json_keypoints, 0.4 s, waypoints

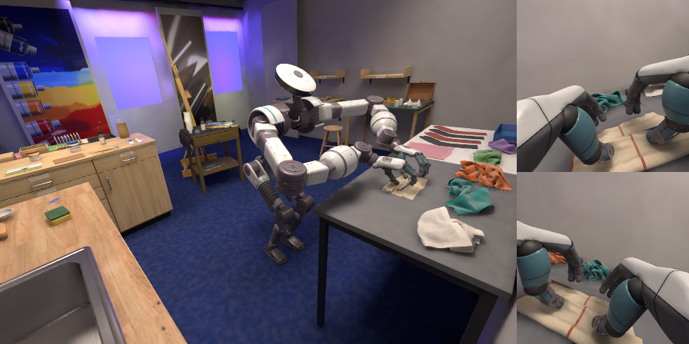R 755 100 844, 40 34 -85, 91 -1 42, 50, tips 21 23 153, 30 93 154, 6 93 155. L 762 194 847, 40 -35 -85, -90 1 -43, 49, tips 22 -23 153, 30 -93 154, 5 -93 155. Base. Camera 1107 -1068 1407, -72 57 -41, 65 76 -8
{"right": {"points": [707.3, 59.8, 945.9, 723.9, 100.4, 828.9, 787.0, 99.9, 858.4], "thumb": [21.1, 22.9, 153.0], "index": [30.0, 92.5, 154.5], "middle": [6.0, 93.3, 154.7]}, "left": {"points": [714.2, 235.0, 948.7, 731.2, 193.8, 832.1, 793.5, 193.4, 861.8], "thumb": [21.6, -23.2, 153.3], "index": [30.1, -92.7, 154.4], "middle": [5.5, -92.6, 154.8]}, "base": [0.0, 0.0, 0.000]}

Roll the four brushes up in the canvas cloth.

{"right": {"points": [706.8, 59.3, 951.0, 723.6, 100.0, 834.1, 786.5, 99.5, 863.6], "thumb": [21.2, 22.7, 153.0], "index": [29.9, 92.7, 154.5], "middle": [6.0, 92.7, 154.7]}, "left": {"points": [713.2, 234.8, 953.7, 730.4, 193.5, 837.1, 792.5, 193.1, 866.8], "thumb": [21.6, -23.9, 153.4], "middle": [5.5, -91.9, 154.7]}}
